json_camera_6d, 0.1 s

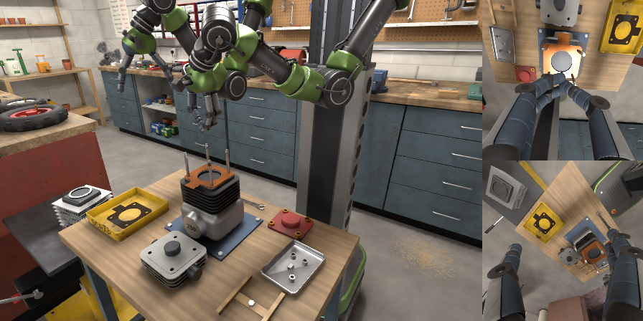R -277 -222 817, 4 90 43, 97 -13 20, 126, tips 0 -74 146, 12 74 146, -12 74 147. L -96 -91 713, 3 90 43, -79 -24 56, 0, tips 0 3 145, 12 -4 146, -12 -5 146. Base. Camera 549, -4 -90 -44
{"right": {"position": [-0.277, -0.222, 0.817], "rotation": [-0.236, -0.415, 0.879, 0.971, -0.134, 0.198], "gripper": 0.126, "thumb": [0.000, -0.074, 0.146], "index": [0.012, 0.074, 0.146], "middle": [-0.012, 0.074, 0.147]}, "left": {"position": [-0.096, -0.091, 0.713], "rotation": [-0.608, 0.360, -0.708, -0.794, -0.242, 0.558], "gripper": 0.000, "thumb": [0.000, 0.003, 0.145], "index": [0.012, -0.004, 0.146], "middle": [-0.012, -0.005, 0.146]}, "base": [0.000, 0.000, 0.000]}

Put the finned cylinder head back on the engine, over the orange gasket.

{"right": {"position": [-0.275, -0.212, 0.804], "rotation": [-0.190, -0.362, 0.913, 0.979, -0.144, 0.147], "gripper": 0.111, "thumb": [0.000, -0.063, 0.145], "index": [0.012, 0.061, 0.146], "middle": [-0.012, 0.062, 0.146]}, "left": {"position": [-0.102, -0.081, 0.704], "rotation": [-0.634, 0.368, -0.680, -0.773, -0.283, 0.568], "gripper": 0.004, "thumb": [0.000, 0.014, 0.146], "index": [0.012, -0.014, 0.147], "middle": [-0.012, -0.014, 0.147]}, "base": [0.000, 0.000, 0.000]}
